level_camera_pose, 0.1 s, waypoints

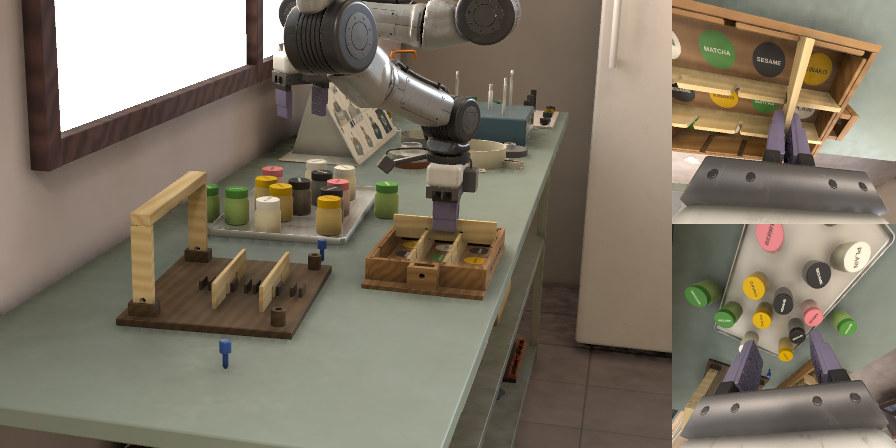R -55 340 2003, 0 100 0, 86 0 51, 59. L 187 480 1758, 0 100 0, 26 0 97, 5. Base. Camera 539, 0 27 96, 100 -2 0
R486585751500600500586500551059 L547620690500600500526500597005 B500500500

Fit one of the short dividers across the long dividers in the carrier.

L547623690500600500526500597000
